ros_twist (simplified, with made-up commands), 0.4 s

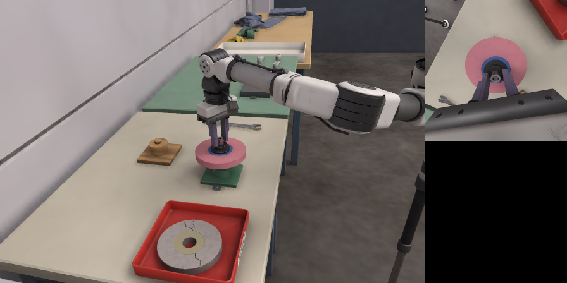R 803 15 991, 0 -1 -100, 69 72 0, 29. Base. Camera 699 854 1467, 13 -86 -50, -99 -11 -7

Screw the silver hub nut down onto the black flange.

twist: {linear: {x: 0.000, y: 0.000, z: -0.001}, angular: {x: -0.01, y: 0.02, z: 2.19}}
gripper: {position: 0.029}
cmd_vel: {linear: {x: 0.000, y: 0.000}, angular: {z: 0.000}}
